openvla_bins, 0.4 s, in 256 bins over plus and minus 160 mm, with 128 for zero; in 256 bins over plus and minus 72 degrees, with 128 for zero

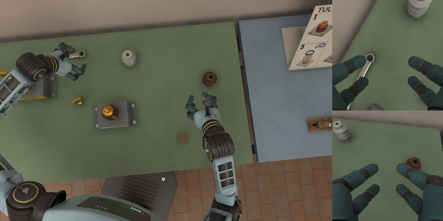R 114 -34 950, -19 -62 76, 97 -25 3, 26, tips 19 -21 131, 19 21 131, -19 21 131, -19 -21 131. L -339 -188 1024, 31 -25 92, 58 81 3, 56, tips 18 35 120, 19 -37 122, -19 -37 122, -19 40 125. Base. Camera 1127, 0 -13 -99

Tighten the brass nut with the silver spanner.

128 128 128 128 128 128 59 128 128 128 128 128 128 128 128 128 128 128 128 66 106 170 107 106 160 75 128 125 125 128 130 126 128 130 126 128 119 122 128 128 128
